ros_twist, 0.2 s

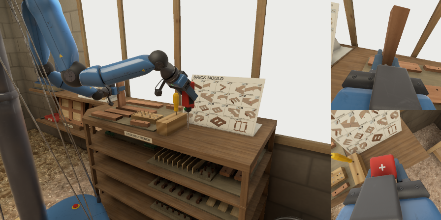R 579 -410 235, 70 5 -71, 7 -100 0, 46. L 526 321 162, 89 46 0, 46 -89 -1, 22. Base. Camera 32 -1132 455, 48 82 -30, 86 -51 -3

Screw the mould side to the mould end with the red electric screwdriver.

right_twist: {linear: {x: 0.000, y: 0.000, z: 0.000}, angular: {x: 0.00, y: 0.00, z: 0.00}}
right_gripper: {position: 0.037}
left_twist: {linear: {x: -0.002, y: 0.000, z: -0.002}, angular: {x: 0.00, y: 0.00, z: 0.00}}
left_gripper: {position: 0.000}
cmd_vel: {linear: {x: 0.000, y: 0.000}, angular: {z: 0.00}}
